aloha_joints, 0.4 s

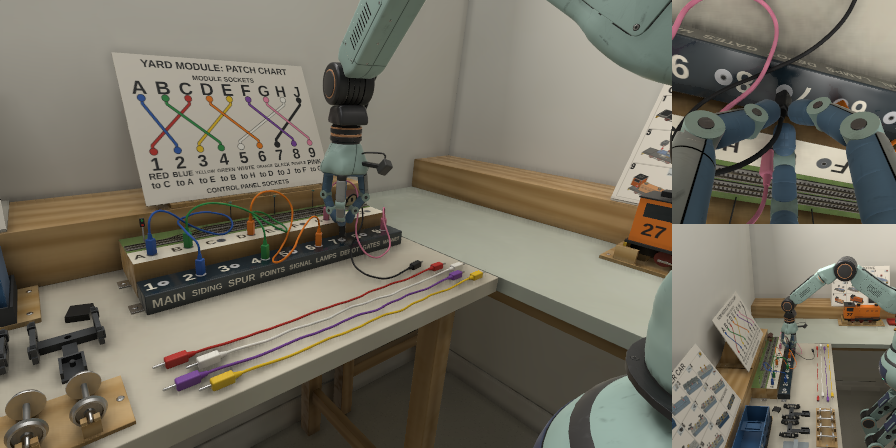R joints 10 41 83 1 48 -87, 557 -108 82, 1 -1 -100, 24 97 -1, 9, tips 0 -12 146, 10 6 146, -11 7 146. Torso joints 271. Base. Camera -39 349 326, 76 -56 -33, -58 -81 4
[0.181, 0.713, 1.443, 0.022, 0.835, -1.521, 0.06, 0.000, -0.012, 0.146, 0.010, 0.006, 0.146, -0.011, 0.007, 0.146, 0.271, 0.000, 0.000, 0.000]

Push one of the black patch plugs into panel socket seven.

[0.184, 0.733, 1.432, 0.032, 0.837, -1.530, 0.00, 0.000, -0.004, 0.142, 0.000, 0.000, 0.141, 0.000, 0.000, 0.141, 0.271, 0.000, 0.000, 0.000]
